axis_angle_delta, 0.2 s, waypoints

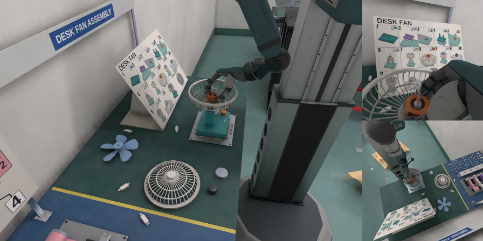R 20 -375 155, 33 -50 -80, -71 -69 14, 41, tips 16 18 124, 21 74 126, 4 75 126. Base. Camera 728 -350 608, -76 -16 -63, -17 98 -4

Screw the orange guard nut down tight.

rotation: -0.78 0.30 0.54 0.2; gripper: 5.0; thumb: 0.0 -0.3 0.0; index: 0.0 0.7 0.0; middle: 0.0 0.3 0.0
base: 0.0 0.0 0.0
